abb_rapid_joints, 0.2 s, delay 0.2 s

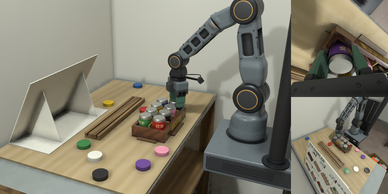R joints 8 3 134 0 43 -53, 367 -45 888, 0 0 -100, -70 71 0, 51. Torso joints 422. Base. Camera -54 1205 1444, 39 -84 -38, -91 -41 0
MoveAbsJ [8.2,2.8,133.9,-0.1,43.0,-52.9], vmax, fine, tool0;
g_MoveTo 50.6;
Set_torso [421.6];
Set_base [0.0,0.0,0.0];

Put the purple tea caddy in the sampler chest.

MoveAbsJ [8.3,3.3,134.1,0.0,42.5,-53.0], vmax, fine, tool0;
g_MoveTo 65.6;
